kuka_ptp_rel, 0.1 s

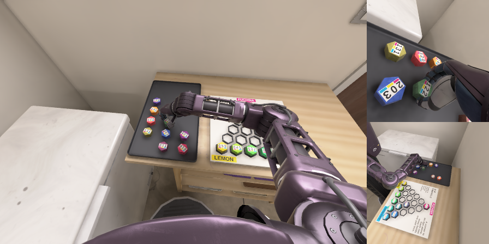R joints 63 29 -81 103 46 -59 34, 490 32 874, 0 0 -100, 72 69 0, 31, tips 13 18 104, 20 62 106, 5 61 105, -8 34 54, -17 33 48. Torso joints 674. Base. Camera 123 -7 1385, 57 -5 -82, -8 -100 0

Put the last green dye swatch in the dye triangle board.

PTP_REL {A1 0.78, A2 0.32, A3 0.45, A4 0.83, A5 0.89, A6 -0.88, A7 0.03}
GRIP(16.2)
SET_middle({middle_x 0.0, middle_y -1.0, middle_z -0.1})
SET_little({little_x -0.4, little_y -0.2, little_z -1.5})
